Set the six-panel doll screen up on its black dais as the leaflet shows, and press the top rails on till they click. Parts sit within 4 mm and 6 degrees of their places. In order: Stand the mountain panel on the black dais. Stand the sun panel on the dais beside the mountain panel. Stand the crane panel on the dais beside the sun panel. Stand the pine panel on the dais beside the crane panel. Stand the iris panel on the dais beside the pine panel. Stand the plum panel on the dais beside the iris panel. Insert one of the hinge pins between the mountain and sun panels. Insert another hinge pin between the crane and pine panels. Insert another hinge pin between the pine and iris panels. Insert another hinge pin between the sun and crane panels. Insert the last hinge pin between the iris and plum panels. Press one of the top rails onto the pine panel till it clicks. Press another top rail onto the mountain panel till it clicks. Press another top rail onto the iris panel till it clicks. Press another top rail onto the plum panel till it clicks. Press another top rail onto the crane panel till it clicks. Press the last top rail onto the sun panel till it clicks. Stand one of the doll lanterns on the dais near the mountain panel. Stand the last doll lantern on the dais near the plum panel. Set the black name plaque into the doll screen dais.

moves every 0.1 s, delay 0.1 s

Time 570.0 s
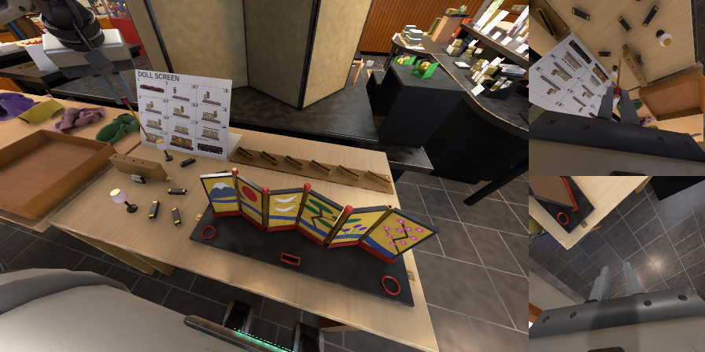C548 R628565286500600499565500576025e629520215 L424548352486594532409500459013e384517285 E516548

L552497483499519499500
L552496482500519499500
L551496482500519499500
L551496482499519499500e517481514
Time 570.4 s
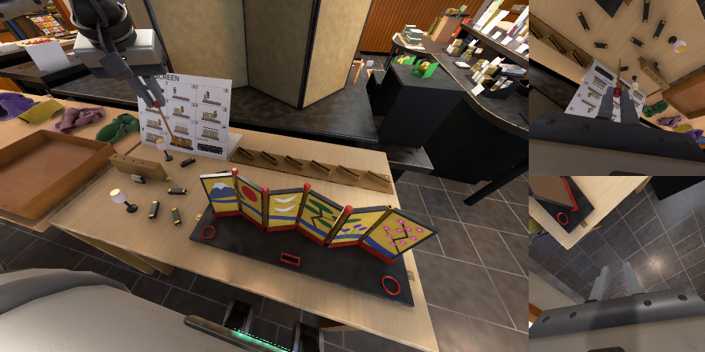C548 R628565286500600500565500576025e629520215 L447547344495594535401500487013e390511291 E516548

L551497482499519500500
L551496482500519500500
L551496482500519499500
L551496482500519499500e527482516
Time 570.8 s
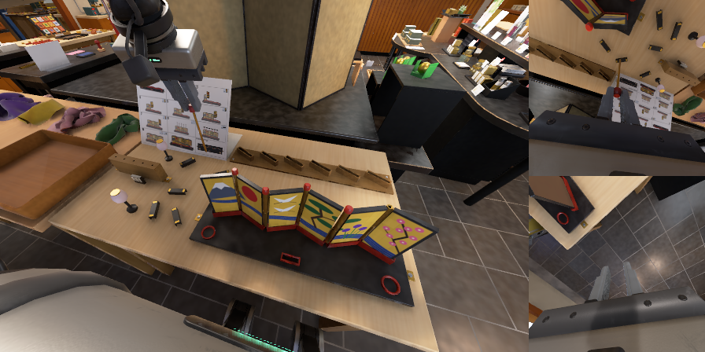C548 R628565286500600500565500576025e629520215 L469545336505594534401500516013e399503298 E516548

L551496481500519500500e531481516
L552495481500519500500e534483516
L553496481499519499500e536486516
L553496481499519499500e537487514
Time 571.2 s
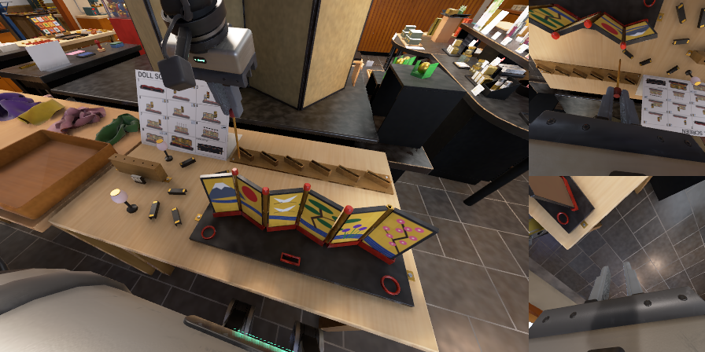C548 R628565286500600500565500576025e629520215 L489543329513594532408499540013e410497304 E516548

L552496480500519500500
L552495480501519500500
L553495480500518499500
L553496480500517499500e544494507
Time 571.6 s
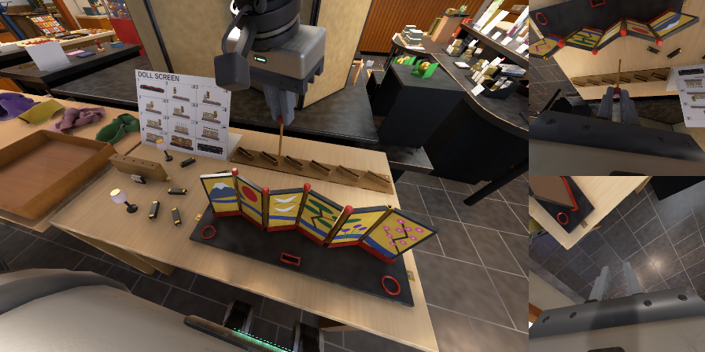C548 R628565286500600499565500576025e629520215 L512541320521594526423499564013e428492309 E516548

L552496481500517499500e546494503
L552495480500517500500
L552496480500516500500
L552496480500515499500
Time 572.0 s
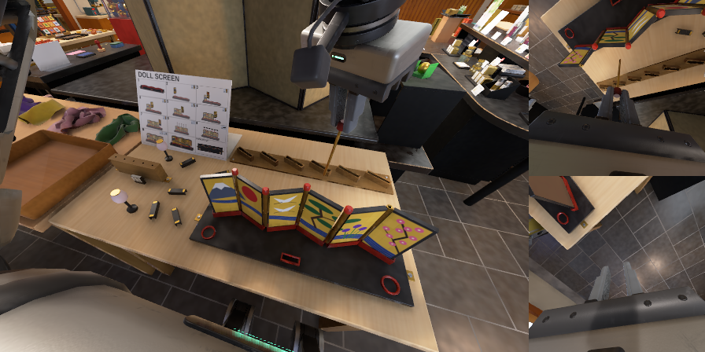C548 R628565286500600500565500576025e629520215 L538540311528594519445500584013e454491311 E516548

L552495480500514499500
L550496481500513499500
L542502484500508499500e538503488
L530508489
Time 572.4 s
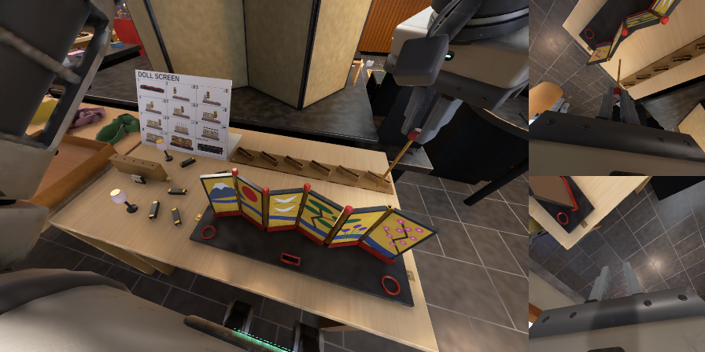C548 R628565286500600500565500576025e629520215 L560538302532594512463500593013e474493307 E516548

L516513495
L505516499500500500500
L500512500
L499506500
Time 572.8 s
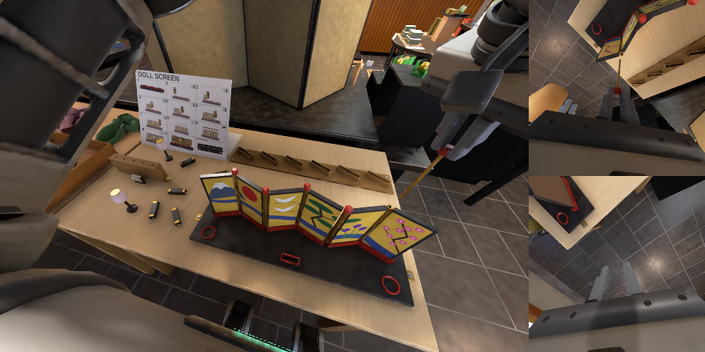C548 R628565286500600500565500576025e629520215 L566543300532594512464500593013e478494307 E516548

hold
hold
hold
L500504500
L500509501501500500500
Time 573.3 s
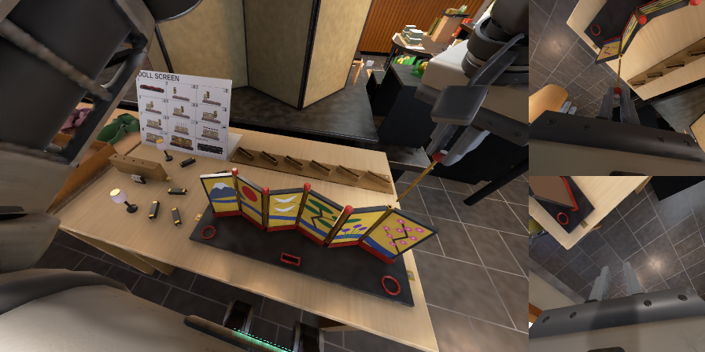C548 R628565286500600500565500576025e629520215 L566545300532594512464500593013e478495307 E516548

L500511501501500501500
L500510501
L500510500
L500511500
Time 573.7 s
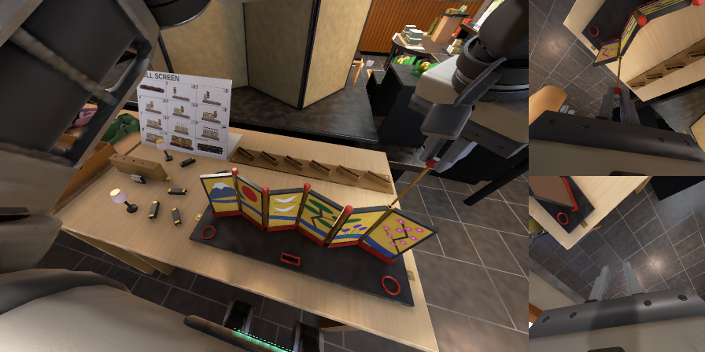C548 R628565286500600500565500576025e629520215 L566549300531594513464499593013e478497308 E516548

L500518500
L500526500
L500531500
L500533500
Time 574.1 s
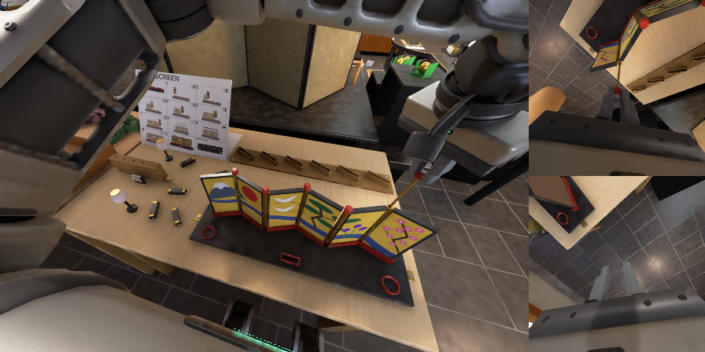C548 R628565286500600500565500576025e629520215 L566557300531594513464499593013e479499309 E516548

L500535500
L500534500e504511503
L500529500
L499523500
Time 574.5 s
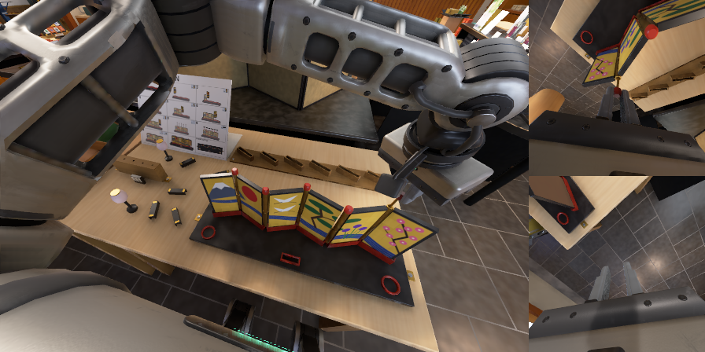C548 R628565286500600500565500576025e629520215 L566573300531594513464499593013e481506311 E516548

L499513500
L500504500
hold
hold
L500501500500500500516
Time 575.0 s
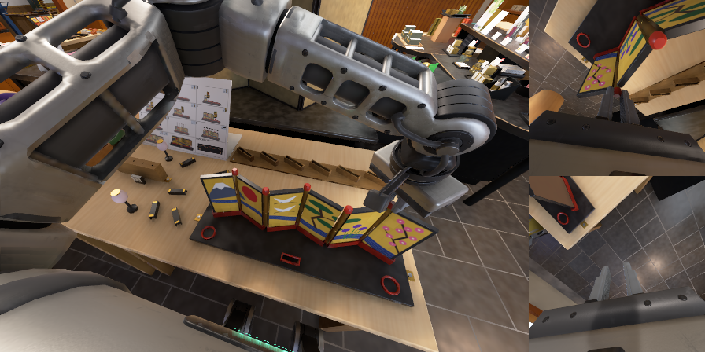C548 R628565286500600500565500576025e629520215 L566578300531594513464499593013e482508311 E516548

hold
hold
hold
L500493500
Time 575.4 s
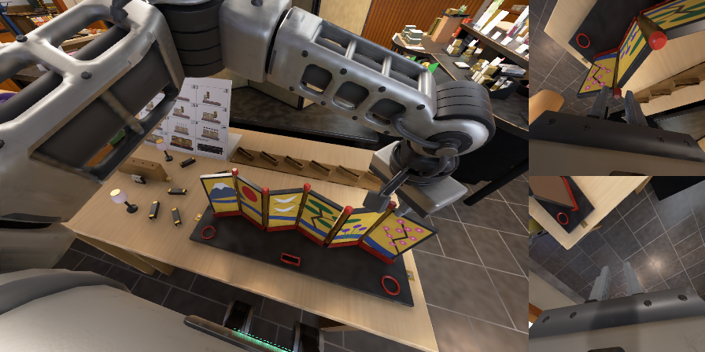C548 R628565286500600500565500576025e629520215 L566578300531594513464499593029e481508311 E516548

L500482500500499500500
L493475502500496501500
L480475504499491502500
L467482506498487502500
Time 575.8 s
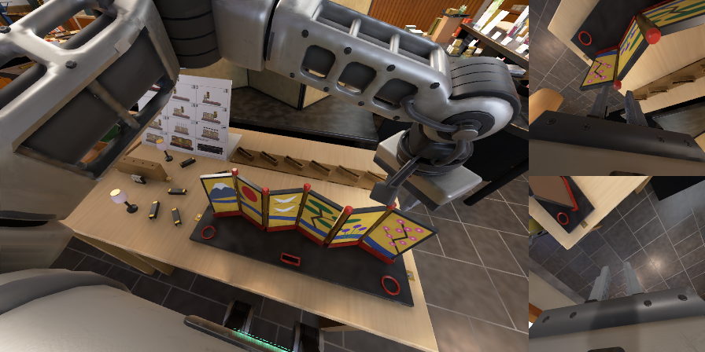C548 R628565286500600500565500576025e629520215 L565572301530594514461499592029e480505311 E516548

L456492508498484503500
L450500508498482503500e466485504
L450503508498481503500
L452504507497481503500
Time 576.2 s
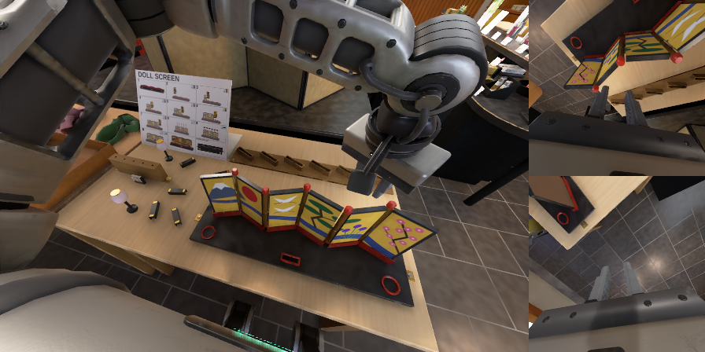C548 R628565286500600500565500576025e629520215 L544567304522596518438500579029e463496313 E516548

L454504507497482503500
L455504507497482503503
L456504507497482503500e468495499
L457504507497481503500e468495497
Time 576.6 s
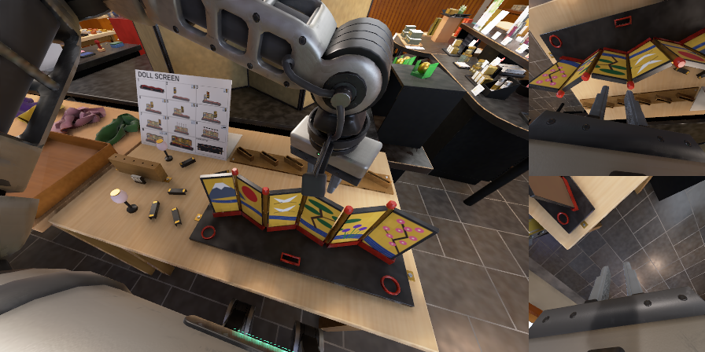C548 R628565286500600500565500576025e629520215 L524569307514597519419500559032e448494314 E516548

L457504506496481503500e467498497
L457504506496482502500e465501496
L458504506497482501500
L458504505497482501500
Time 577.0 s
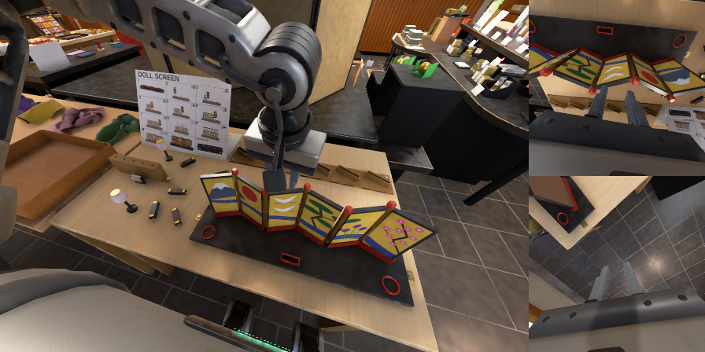C548 R628565286500600500565500576025e629520215 L508570309507598516407500537032e437494313 E516548

L458503506496482502500
L457503506496482501503
L457504506496481501500e460509485
L457504506496481501500e460510482
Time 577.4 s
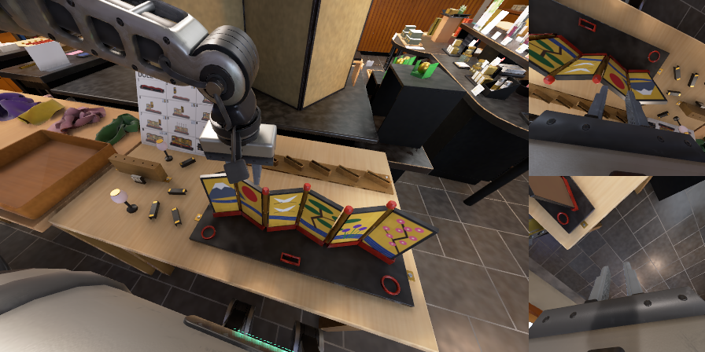C548 R628565286500600500565500576025e629520215 L487572312501599512400500507035e415499307 E516548

L456503506496482500500e460514479
L455504506497482500500
L453504506497482500500
L452505506496482500500
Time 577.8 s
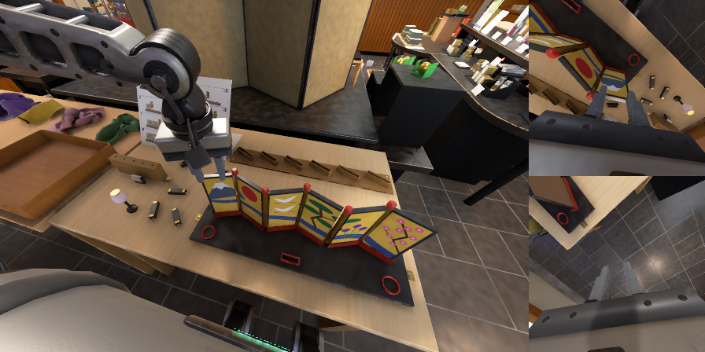C548 R628565286500600500565500576025e629520215 L470573314499600507402500482035e401504300 E516548

L450506507496482499500e462542467
L449510508497484499500
L448516508498488500500
L454524507499493501500
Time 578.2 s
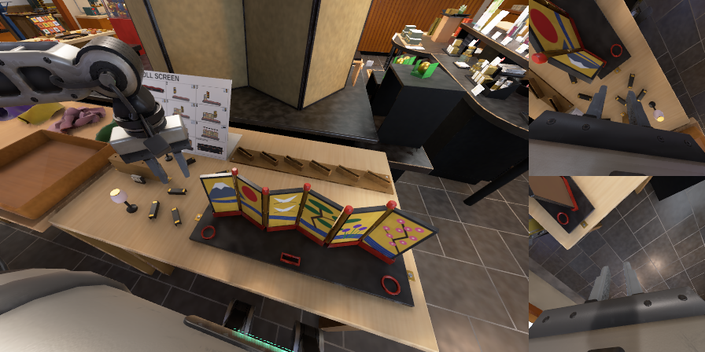C548 R628565286500600500565500576025e629520215 L446577318501600500411501455035e381525280 E516548

L463534507500497501500
L475544505
L488550503
L497553501
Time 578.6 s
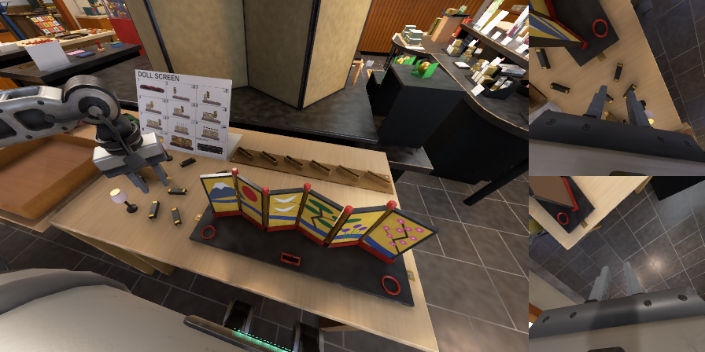C548 R628565286500600500565500576025e629520215 L432591320500600500413500451035e378532273 E516548

L500552500
Re501500500 L500544500e505502513
L500531500
L501519500
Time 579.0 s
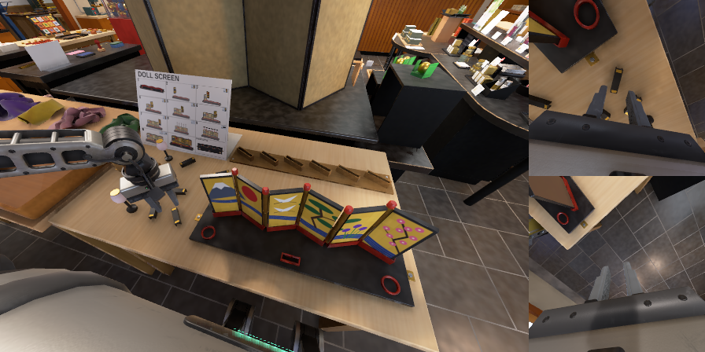C548 R628565286500600500565500576025e629520215 L431612320500600500413500451035e379532277 E516548

L501509500
L500503500
hold
L500500500
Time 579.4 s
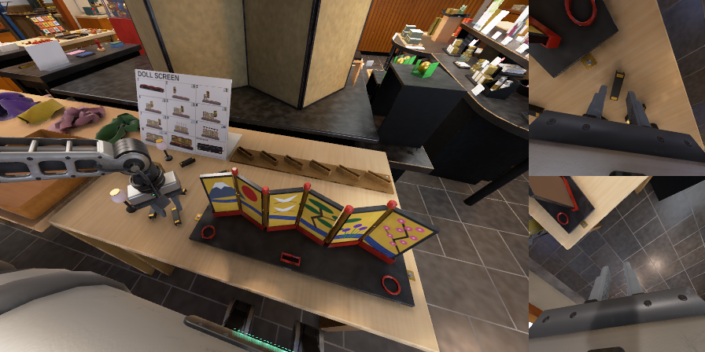C548 R628564286500600500565500576025e629519215 L432618320500600500413500451035e380532280 E516548

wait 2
L500507500
L500513500
L500515500
L500513500
